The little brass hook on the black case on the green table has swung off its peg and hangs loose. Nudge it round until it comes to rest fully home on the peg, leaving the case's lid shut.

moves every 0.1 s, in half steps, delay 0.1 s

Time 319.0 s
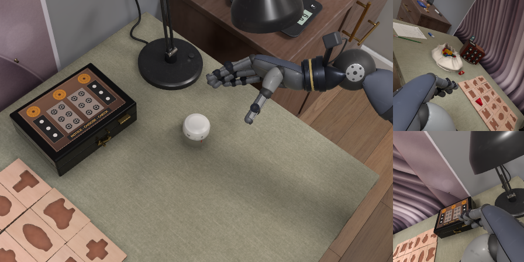C557 R532668377425538447446511584096t515488623i521606624m504606625r487607622l472604602e646664337 L518671225462536585589489544096t515512623i521394624m504394625r487393622l472396602e625677157

hold
Rt507504501i500503499m500501500
Rt537527501i501509496m500509499r500504499
Rt557557487i503525486m500522495r499513495l497504497
Rt548581466i505530479m500538483r497528485l494509493
Rt508585454i504527478m500534480r496530480l490516486
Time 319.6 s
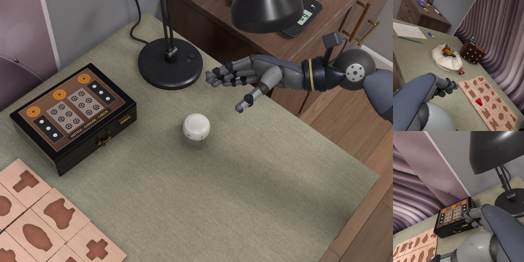C557 R532668377425538447446511584087t554514623i522616620m504618624r487612620l471605602e646664337 L518671225462536585589489544096t515512623i521394624m504394625r487393622l472396602e625677157

Rt485558465i503515485m501520484r496520485l491516485
Rt480529483i501505495m501508492r498509492l495507493
Rt489509496i501503497m500501499l498502497
Rt494497506i501493506m500476517r501488510l499498501
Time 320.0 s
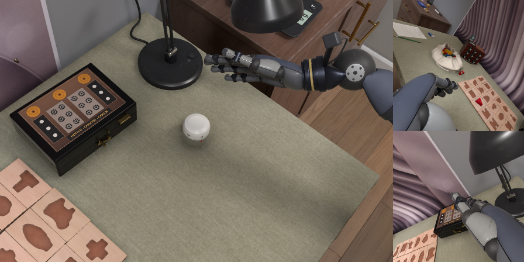C557 R532668377425538447446511584031t563599577i526640602m505652604r483642600l462620589e646664337 L518671225462536585589489544096t515512623i521394624m504394625r487393622l472396602e625677157

Rt491489513i502482514m500418518r503439521l502474513
Rt484483515i502476517m501394477r506402492l511434504
Rt478482512i502484510m501424442r506416448l516424470
Rt483489505i501489505m501473447r503461440l511453450
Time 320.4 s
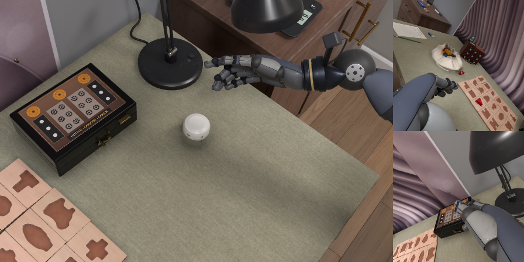C557 R532668377425538447446511584000t549590589i528623615m505567618r487576619l467584606e646664337 L518671225462536585589489544096t515512623i521394624m504394625r487393622l472396602e625677157

Rt492495501i500492503l507487465
Rt498497500m500500494
Rm500500498l501501495
R492506497497504499500l500502497
